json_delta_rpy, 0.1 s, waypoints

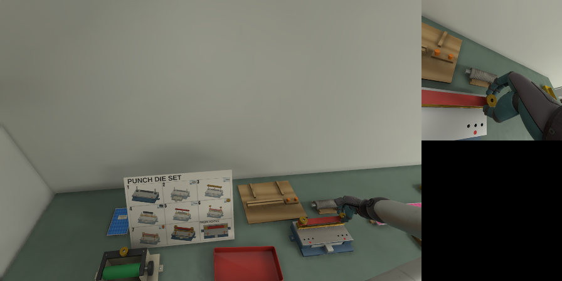R 436 -439 102, -1 1 -100, 92 -40 -1, 23, tips 16 26 124, 24 63 125, 6 66 126, -10 43 56, -22 41 51. Base. Camera 28 143 846, 79 -8 -61, -10 -100 0

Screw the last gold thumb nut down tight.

{"arm": {"position": {"x": -2.4, "y": -2.3, "z": 1.3}, "rotation": {"roll": -0.4, "pitch": -0.3, "yaw": 47.6}, "grip": 0.37, "thumb": {"thumb_x": -1.1, "thumb_y": -4.8, "thumb_z": 0.0}, "index": {"index_x": -1.0, "index_y": 9.0, "index_z": 0.0}, "middle": {"middle_x": 0.0, "middle_y": 6.5, "middle_z": 0.0}, "ring": {"ring_x": 0.6, "ring_y": -2.7, "ring_z": 6.6}, "little": {"little_x": 0.8, "little_y": -1.5, "little_z": 4.8}}, "base": {"forward": 0.3, "left": -0.2, "turn_left": 0.0}}
